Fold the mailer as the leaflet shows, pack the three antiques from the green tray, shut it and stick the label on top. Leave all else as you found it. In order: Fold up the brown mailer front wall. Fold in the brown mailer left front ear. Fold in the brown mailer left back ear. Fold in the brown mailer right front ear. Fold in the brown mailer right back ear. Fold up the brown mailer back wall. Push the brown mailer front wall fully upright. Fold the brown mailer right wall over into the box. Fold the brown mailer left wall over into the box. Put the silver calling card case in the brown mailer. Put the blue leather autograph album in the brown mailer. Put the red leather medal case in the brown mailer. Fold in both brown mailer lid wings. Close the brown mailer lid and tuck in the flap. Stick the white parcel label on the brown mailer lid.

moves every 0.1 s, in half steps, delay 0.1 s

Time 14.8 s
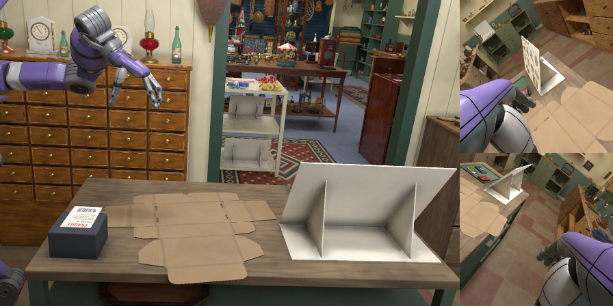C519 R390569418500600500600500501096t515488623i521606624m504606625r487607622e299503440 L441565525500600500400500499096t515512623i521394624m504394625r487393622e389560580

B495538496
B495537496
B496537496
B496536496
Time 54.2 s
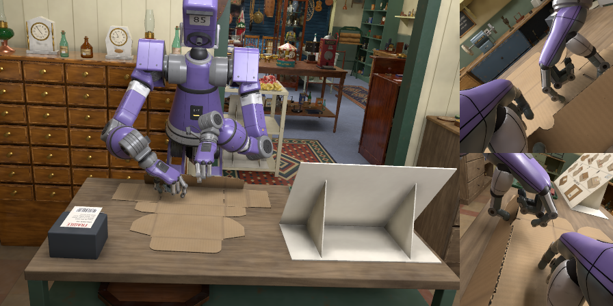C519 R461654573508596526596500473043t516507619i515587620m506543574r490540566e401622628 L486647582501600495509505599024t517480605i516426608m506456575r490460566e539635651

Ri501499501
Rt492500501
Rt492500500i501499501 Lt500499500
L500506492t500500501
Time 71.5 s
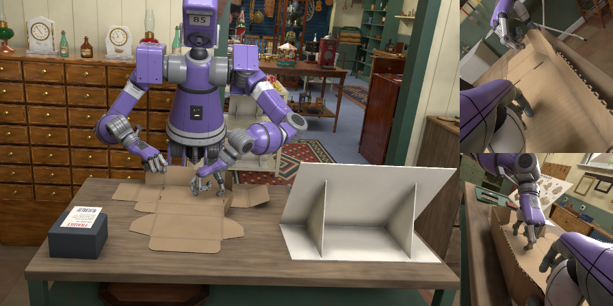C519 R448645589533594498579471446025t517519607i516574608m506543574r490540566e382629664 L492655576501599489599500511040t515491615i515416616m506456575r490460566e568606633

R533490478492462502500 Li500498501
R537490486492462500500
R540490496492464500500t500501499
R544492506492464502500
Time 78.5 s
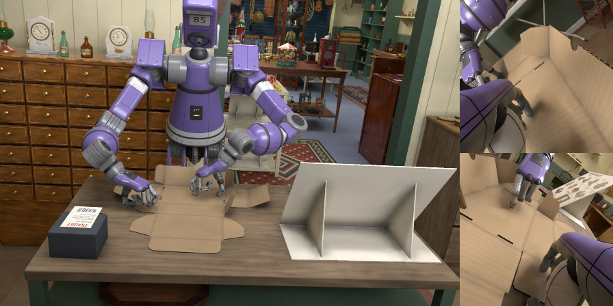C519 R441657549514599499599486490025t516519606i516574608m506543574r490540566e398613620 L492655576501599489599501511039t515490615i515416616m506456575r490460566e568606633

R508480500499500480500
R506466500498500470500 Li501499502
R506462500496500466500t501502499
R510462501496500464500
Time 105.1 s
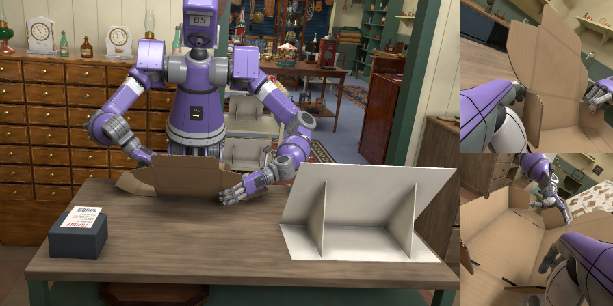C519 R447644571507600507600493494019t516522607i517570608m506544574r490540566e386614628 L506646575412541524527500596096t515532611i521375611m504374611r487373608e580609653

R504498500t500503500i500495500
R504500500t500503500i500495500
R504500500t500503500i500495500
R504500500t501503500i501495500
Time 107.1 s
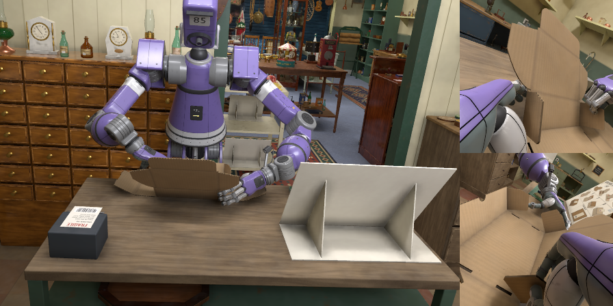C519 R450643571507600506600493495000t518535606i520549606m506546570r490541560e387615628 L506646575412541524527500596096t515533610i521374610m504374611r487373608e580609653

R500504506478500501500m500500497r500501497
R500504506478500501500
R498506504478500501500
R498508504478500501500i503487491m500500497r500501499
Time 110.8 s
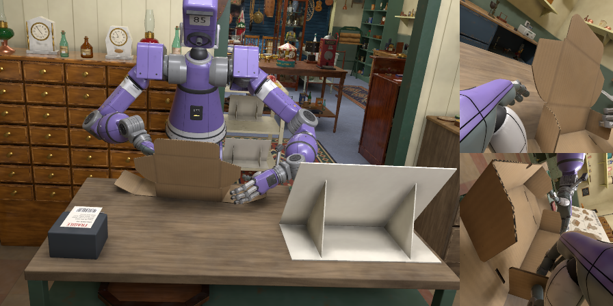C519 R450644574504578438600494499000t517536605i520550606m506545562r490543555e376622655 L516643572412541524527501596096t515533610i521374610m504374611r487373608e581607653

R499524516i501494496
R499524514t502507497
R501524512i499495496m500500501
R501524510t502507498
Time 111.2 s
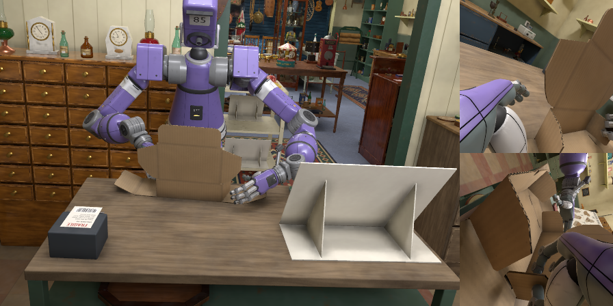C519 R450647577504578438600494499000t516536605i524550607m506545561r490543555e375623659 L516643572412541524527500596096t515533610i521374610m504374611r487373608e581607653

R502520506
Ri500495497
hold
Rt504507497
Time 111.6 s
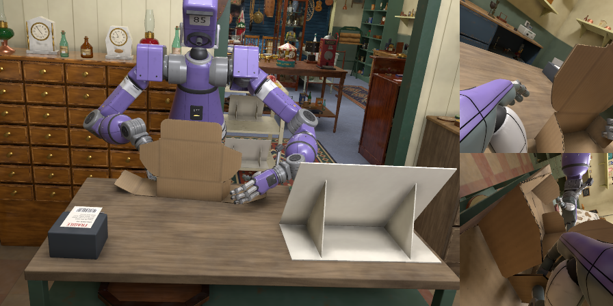C519 R451648579504578437600494499000t516536606i520550607m506546561r490543555e375623660 L516643572412541524527501596096t515533610i521374610m504374611r487373608e581607653

Rt504509496i502494496r500500501 L502496502t500503497i500496497m500496497r500497497
Rt504514493i502489493m500499503 L511474523502492500500r500496496
R498514498t504517491i503487491 L518454543502484500500t500503497r500497497
Rt504518490i503486489m500499502 L512462549502474502500
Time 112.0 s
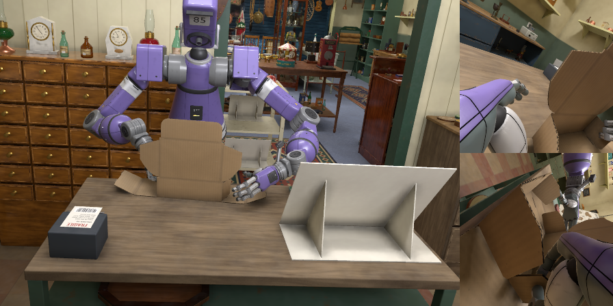C519 R451648579504578438600494499000t516536606i520550607m506546561r490543556e375623660 L518638577411541519521500598096t515535607i521371608m504370609r487369605e587602660

R498512500 L500484544504466502500
Rt505518490 L494498538504460502500
Ri503485489 L490500534504460504500
L486502535504460504500
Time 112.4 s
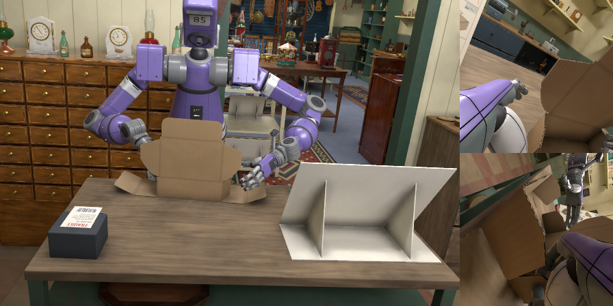C519 R451648579504578437600494499000t516536606i520550607m506546561r490543556e375623660 L517636585408539495494497600096t515536607i521370607m504370609r487369605e593594673

L482504531504462504500
L469506526502468502500e504492508
L457510520502476502500e499504488
L451512512
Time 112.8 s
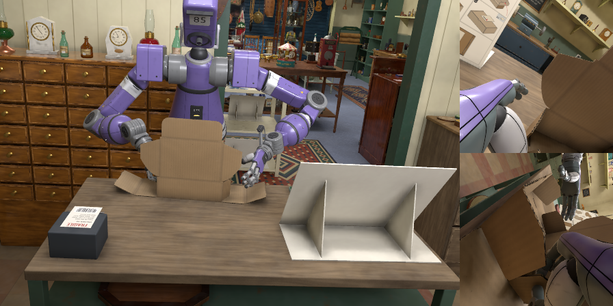C519 R451648579504578438600494499000t516536606i520550607m506546561r490543556e375623660 L511637590411538474470495595096t515536607i521370607m504370609r487369605e594592676

L452516506
L468510500500500500500
hold
hold
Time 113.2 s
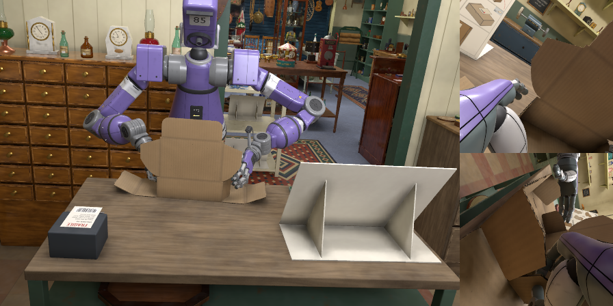C519 R451648579504578438600494499000t516536606i520550607m506546561r490543556e375623660 L504639591411537473469495595096t515536607i521370607m504370609r487369605e592597673

hold
L500500498
hold
L500504496
L500508496
L500510496500498500500
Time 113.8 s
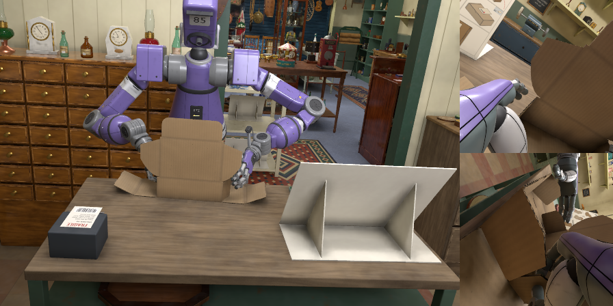C519 R451648579504578438600494499000t516536606i520550607m506546561r490543556e375623660 L504639591411537473469495595096t515536607i521370607m504370609r487369605e592597673

L500510496
hold
L500502498
Lt499500500
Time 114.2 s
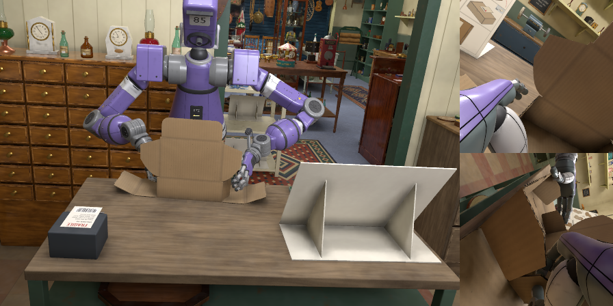C519 R451648579504578438600494499000t516536606i520550608m506546561r490543556e375623660 L505640590412537472468495595096t516536606i521370607m504370609r487369605e592598673

hold
hold
L498500492502502502500
L497500488t498500500
L497500484504504504500
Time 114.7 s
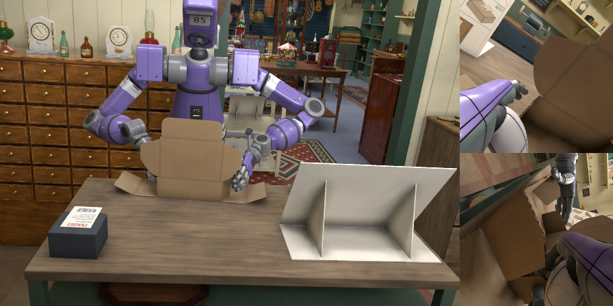C519 R451648579504578438600494499000t516536606i520550608m506546561r490543556e375623660 L504640589411537473469494595096t516537606i521370607m504370609r487369605e591598672

L497502486506504504500
L495504484506504504500
L495504486506506504500
L495504486506506504500
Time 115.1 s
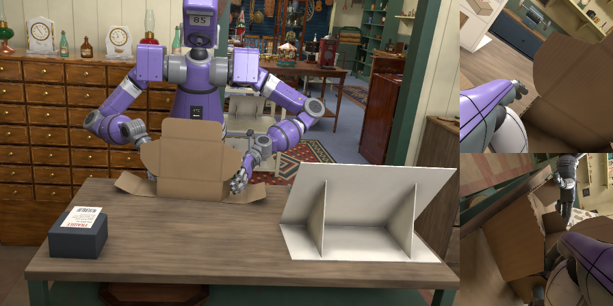C519 R451648579504578438600494499000t516536606i520550608m506546561r490543556e375623660 L503641586409535478473488596096t515537606i521370607m504370609r487369605e591598668

L495504486506506504500
L495504486506506504500t499499500
L495504486504506502500
hold
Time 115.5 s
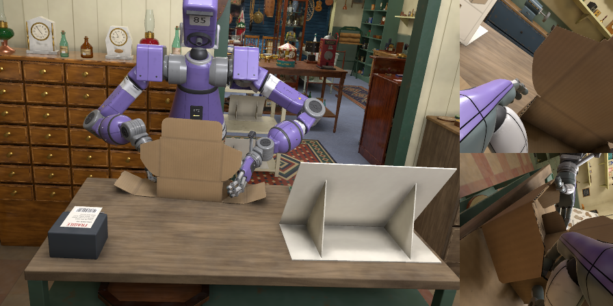C519 R451648579504578438600494499000t516536606i520550608m506546561r490543556e375623660 L502641584407533484478484596096t515537606i521370607m504370609r487369605e591597664

hold
Rt506518490i504485487 L500500498500500500500
hold
hold
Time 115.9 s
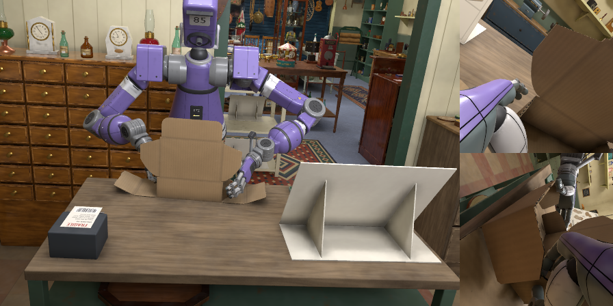C519 R451648579504578438600494499000t516536606i519550608m506546561r490543556e375623660 L502641583407533484478483596096t515536606i521370607m504370609r487369605e591597663

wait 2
L500500500
L500500502e500496498
Le500496498
Lt499500501
hold
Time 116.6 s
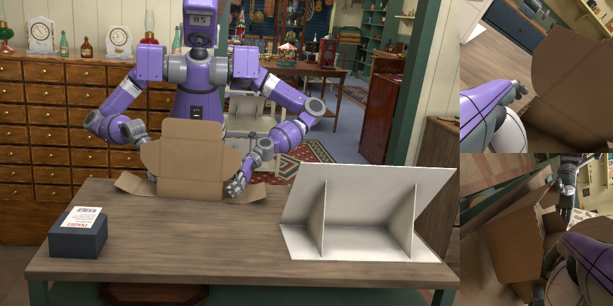C519 R451648579504578438600494499000t516536606i519550608m506546561r490543556e375623660 L502641584407533484478484596096t515536606i521370607m504370609r487369605e591596663

hold
L496498498498500508500
L496496498497502516500
L496496500497502518500t501500500
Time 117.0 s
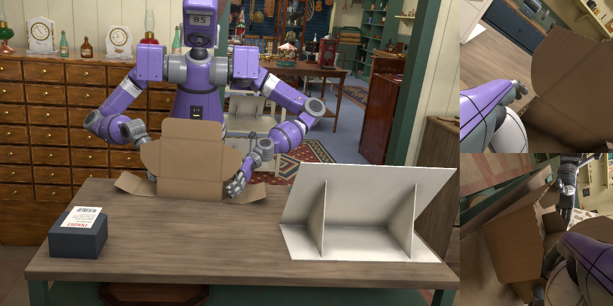C519 R451648579504578438600494499000t516536606i519550608m506546561r490543556e375623660 L502641584406529484479484596096t514536607i521370607m504370609r487369605e590600666

L496494498497502516500
L496498496499504514500
L494500496499510512500
L492502496497514510500e480532505
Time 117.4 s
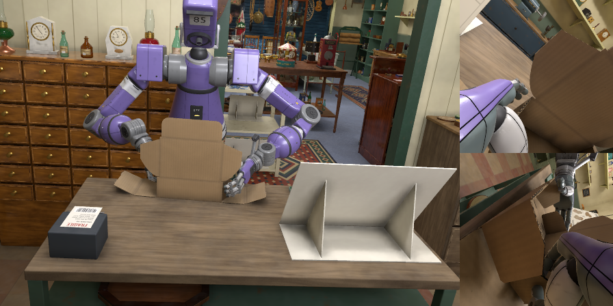C519 R451648579504578438600494499000t516536606i519550608m506546561r490543556e375623660 L501639584403518487484482597096t515536607i521370607m504370609r487369605e586607670

L492502496498514506500t500500499e482526499
L492502498500516504500
L494502498500516502500t499500499
L496502498500510500500t498500500
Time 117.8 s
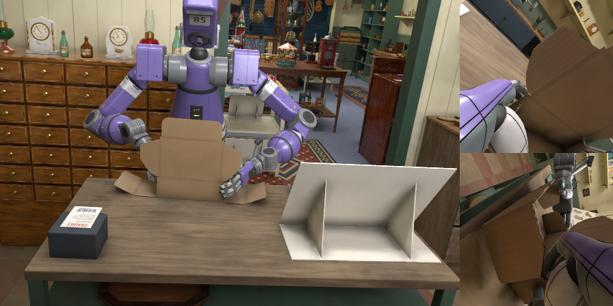C519 R451648579504578438600494499000t516536606i519550608m506546561r490543556e375623660 L499639584401514499496483598096t516537606i521370607m504370609r487369605e584610668

hold
hold
hold
L500502500500500504500t499499501
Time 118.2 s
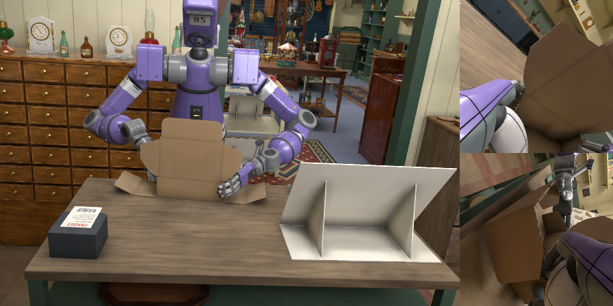C519 R451648579504578438600494499000t516536606i519550608m506546561r490543556e375623660 L499640584401514502499483598096t515537606i521370607m504370609r487369605e584610668

L498504500500500506500
L498504500500500508500
L498506498500500508500t498499500
Lt497499500
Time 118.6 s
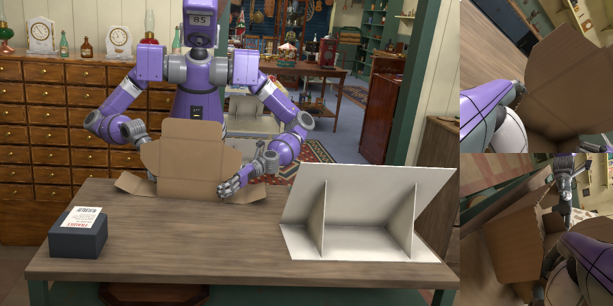C519 R451648579504578438600494499000t516536606i519550608m506546561r490543556e375623660 L499640584400510502500482598096t517536606i521370607m504370609r487369605e582613669

L498504500
Lt496500500
Lt495500500
Lt497498502i500503503m500503503r500503503
Lt498498501i500502501m500501500r500504504
L498504498t499492506i500506504m500504502
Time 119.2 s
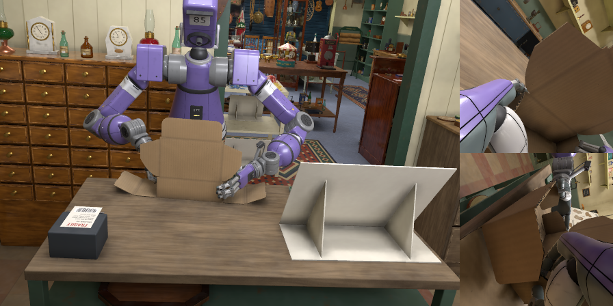C519 R451648579504578438600494499000t516536606i519550608m506546561r490543556e375623660 L499640584400509502500482598096t517535607i521372609m504371610r487371606e581613669

L498504496t499484510i500510505m500506502
Lt498482511i499511506m500507503
Lt498485508i500509505
Lt498492504i500504503m500502502r500505504
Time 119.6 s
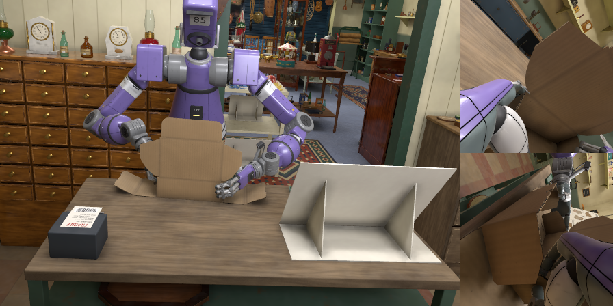C519 R451648579504578438600494499000t516536606i519550608m506546561r490543556e375623660 L499640583400509502500482598096t517520618i521381614m504378612r487373608e581614669

Lt499499500i500502501r500506504
Lt498504498i500501500r500506504
Rt507518491 Lt498506497i500501501m500501502r500502501
R500510500 Lt498507497i500499501
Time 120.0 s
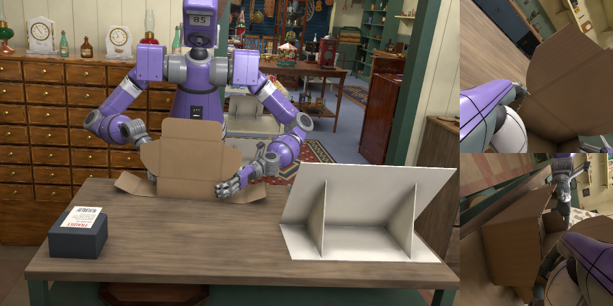C519 R451648579504578438600494499000t516536606i519550608m506546561r490543556e375623660 L499640583400509502500482598096t517517619i521382614m504379614r487378612e581614669

L498502500t498506498
Lm500501501
Lm500501502
Lt498502499i500501501
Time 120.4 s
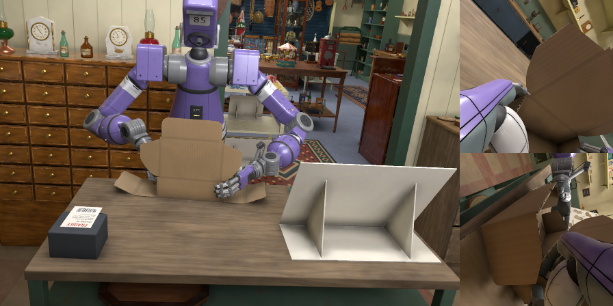C519 R451648579504578438600494499000t516536607i519550608m506546561r490543556e375623660 L499640583400509502500482598096t517524617i521380615m504380616r487378612e581614669

hold
Lt498502499
L498504500
R500508500 L498506500t498501499
R500506498
R500504498500500500500
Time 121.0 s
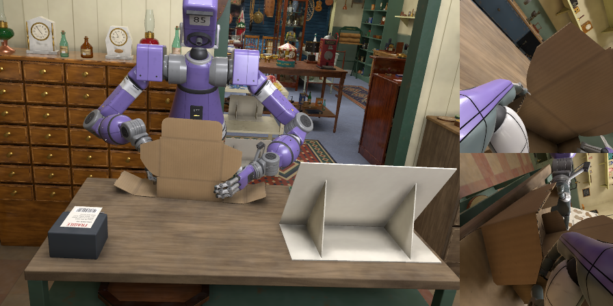C519 R451648579504578438600494499000t517536607i519550608m506546561r490543556e375623660 L499640583400509502500482598096t519526615i521380615m504380617r487378612e581614669

R500502498 L498504502
hold
hold
Rt506517491i504486488
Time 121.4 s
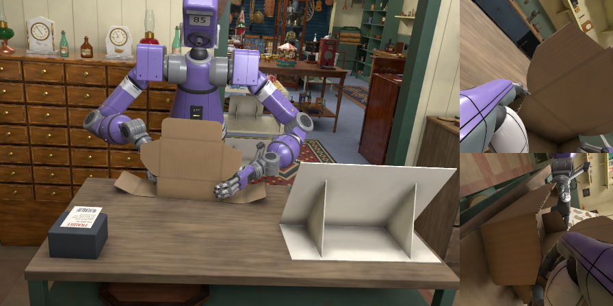C519 R451648579504578438600494499000t516535607i519550608m507546562r490543556e375623660 L499640583400509502500482598096t519526615i521380615m504380617r487378612e581614669

Rt503508496i502492494m500500501
Rt500499500i500500501m500500501
Ri500501500m500500501
Rt500498500i500502500m500500501
Rt500498500i499503500m500500501
Rt500497500i499504500
Rt500492500i498512500m500501504r500498504
Rt500488500i498515500m500498506r500497506
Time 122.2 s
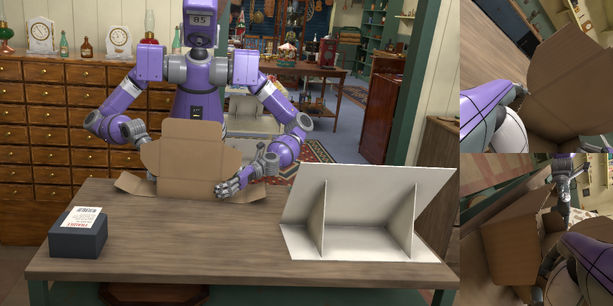C519 R451648579504578438600494499005t516531607i519556608m507546562r490543557e375623660 L499640583400509502500482598096t519526615i521380615m504380617r487378612e581614669

Rt499487500i498517500m500498509r500497507
Rt500492500m500498509r500499506
Rt500498500
Rt501502500
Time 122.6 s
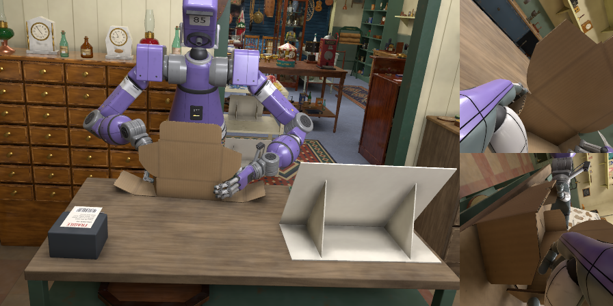C519 R451649579504578438600494499024t516519607i517572608m507544573r490540565e375623660 L498641583400509502500482598096t517526615i522380615m504380617r487378612e581614669

Rr500500501
hold
hold
hold
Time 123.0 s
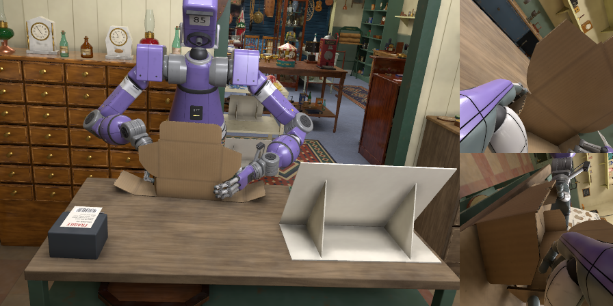C519 R451648579504578438600494499022t517521607i517572608m507544574r490540566e375623660 L498641583400509502500482598096t518526615i522380615m504380617r487378612e581614669

L500504500
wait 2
Lt497500500i500505504m500505505r499504504
Li501505504
Lr499504504
Li500503502m500504504r500503503
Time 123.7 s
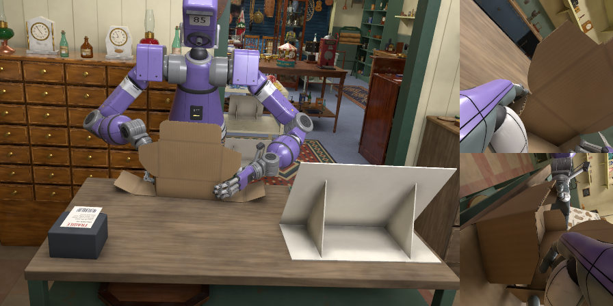C519 R451649579504578438600494499022t517521607i517572608m507544574r490540566e375623660 L499641583400509502500482598096t518527615i522382617m504384621r487382616e581614669

Li499502501m500502503r500501502
Lt497499500r500499501
hold
hold
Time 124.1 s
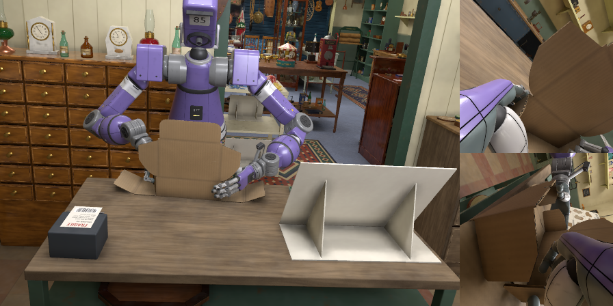C519 R451648579504578438600494499022t517521607i517572608m507544574r490540566e375623660 L498641583400509502500482598096t518526615i522382618m504387625r486381617e581614669

hold
L498504500
L498506500
L500508502
L500508502
L498508500
Lr499501500
Lr500501500
Li499501501
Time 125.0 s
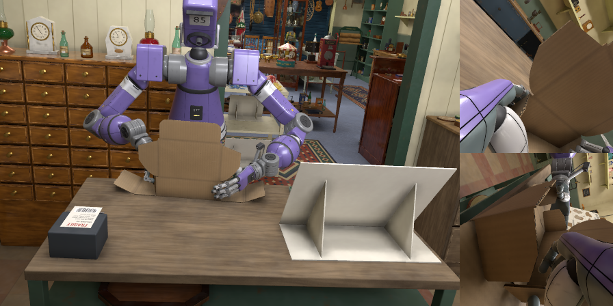C519 R451649579504578438600494499022t517521607i517572608m507544574r490540566e375623660 L498641583400510502500482598096t520526615i522382618m504387625r486382617e581614669

Li499505503
hold
Li498505503
Li497505503
hold
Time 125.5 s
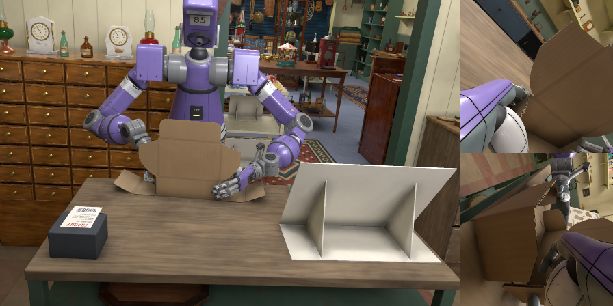C519 R451648579504578438600494499022t517521607i517572608m507544574r490540566e375623660 L499641583400510501499482598096t520526615i522383619m504387625r486382617e581614669

hold
Li498506503
hold
hold
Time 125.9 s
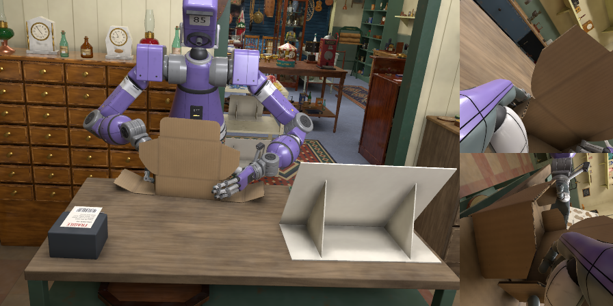C519 R451648579504578438600494499022t517521607i517572608m507544574r490540566e375623660 L499641583400510501499482598096t520526615i521385620m504387625r486382617e581614669

hold
R498476504
R496450508
R489430511
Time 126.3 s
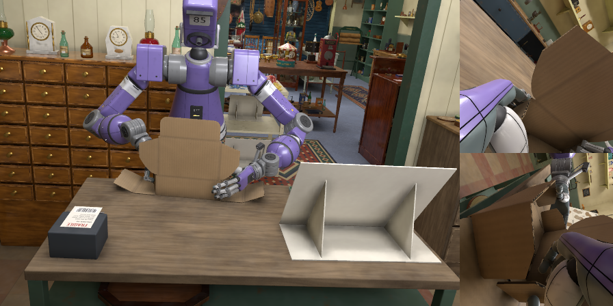C519 R450645579504578438600494499022t517521607i517572608m507544574r490540566e374622659 L499641583400510501499482598096t520526615i521386621m504387625r486382617e581614669

R481426515502502498500e477476489
R463440520512502491500e464464506
R443460523521502483500e449450525
R435482523525504479500
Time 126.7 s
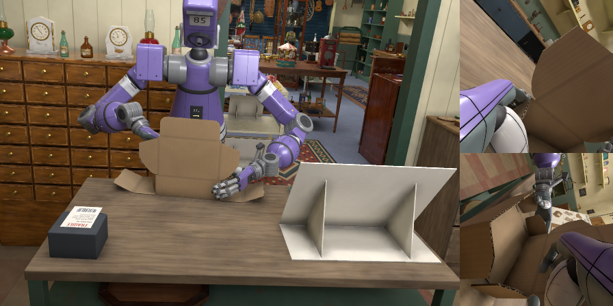C519 R444631583507581442599489498022t517521607i517572608m507544574r490540566e366614660 L499641583400510501500482598096t520526615i520386621m504387625r486382617e581614669

R435496521527504479500
R435500521527504479500
R437502519525506479500
R435502521527506479500e486482543
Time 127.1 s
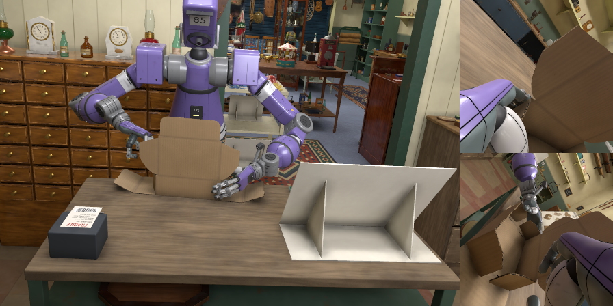C519 R431630589519589458596475491022t517521607i517572608m507544574r490540566e357604670 L499641583400510501500482598096t520526615i520386621m504387625r486382617e581614669

R441502519525504479500
R463502512517502487500
R488502505
hold
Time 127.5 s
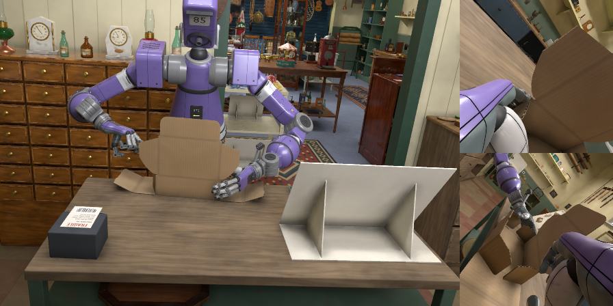C519 R421630593529591470592465484022t517521607i517572608m507544574r490540566e357603675 L498641583400510501500482598096t520526615i520386621m504387625r486382617e581614669

hold
R500500498
Rt500498503i500504505m499500504
Rt501490513i501514514m499501521
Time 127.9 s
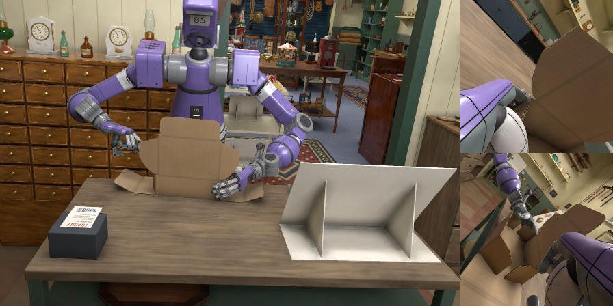C519 R421630593529591470593466484023t517521607i517573609m506544575r490540566e357603675 L498641583400510501500482598096t520526615i520387621m504387625r486382617e581614669

Rt501478517i503525516m498522542
Rt497471512i504526510m500555545
Rt498478505i505515504m501554530
Ri505505501m502542510
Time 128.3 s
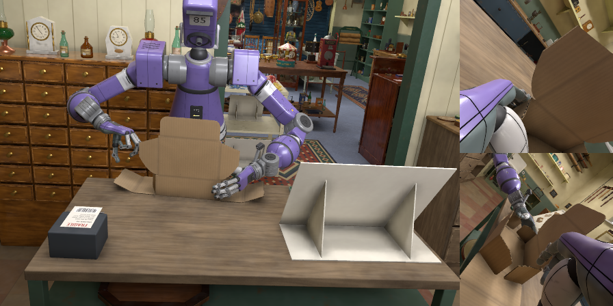C519 R421630593529591470593466484088t515493624i520603625m505588625r490540566e357603675 L498641583400510501500482598096t520526615i520387621m504387625r486382617e581614669

Rt500495499i503503499m501519500
hold
hold
R496504500502500498500t499506501i501499500m500497500
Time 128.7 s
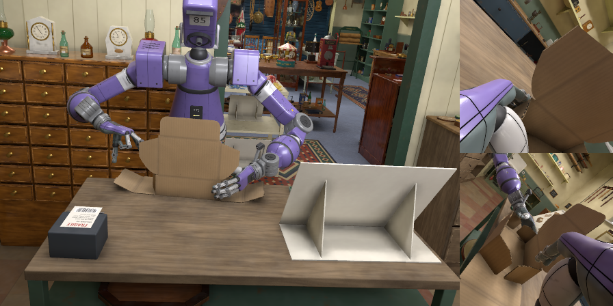C519 R421630593529591470593466484096t515488623i523602626m506606625r490540566e357603675 L498641583400510501500482598096t520526615i520387621m504387625r486382617e581614669

R492510500504498496500t500512501i501494500m500491500
R490512497504498494500t500515501i501492499m500488500
R490512497504498494500t500512500m500488500
R490512499504498494500t500512500i500492499m500488500
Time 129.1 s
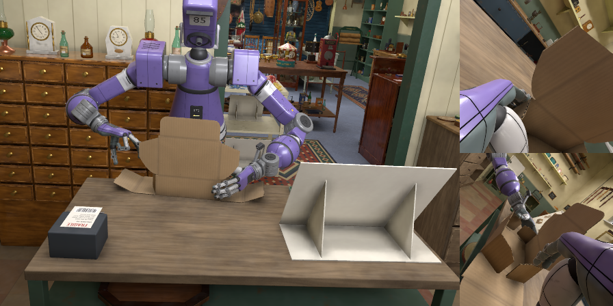C519 R419632592532591473592463484076t515503624i524593625m506595625r490540566e358605675 L498641583400510501500482598096t520526615i520387621m504387625r486382617e581614669

R490512499504498494500t500513500i500489500m500488500
R492510498504498494500t500514500i500487500m500488500
R492510498504500496500t500512500i500488500m500488500
R490510497504500496500t500510500i500488500m500488500
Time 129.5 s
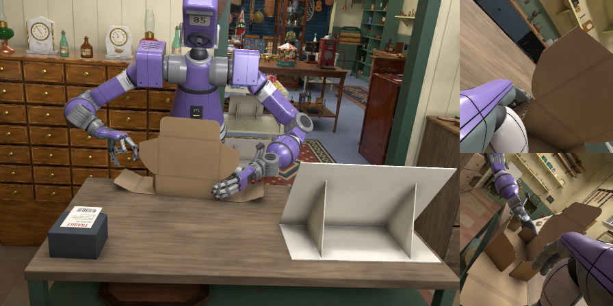C519 R418635592536590476590460484047t515518624i524579625m506580625r490540566e359606674 L498641583400510501500482598096t520526615i520387621m504387625r486382617e581614669

R488512499504498494500t500509500i500488500m500488500
R490512497504498494500t500509500i500488500m500488500
R492512498504498494500
R492512498504498496500t500507498i499496499m500496499r500500499
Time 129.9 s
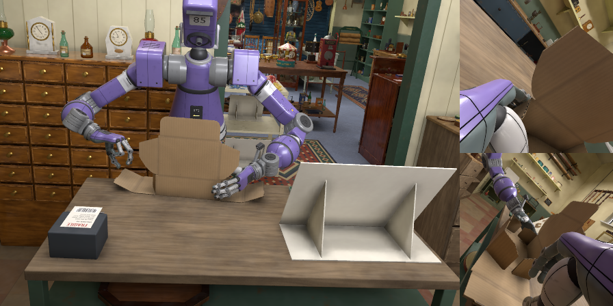C519 R416637592540589480589456484022t515528625i524565625m506566625r490540566e360608674 L498641583400510501500482598096t520526615i520387621m504387625r486382617e581614669

R490510499504498496500t500501500i500498500m500498500r500500501
R490510499506498494500
R490512497506498494500t501510497i499494499m500494498r500500499
R490512497504498496500t500501500i500499500m500498500r500501500
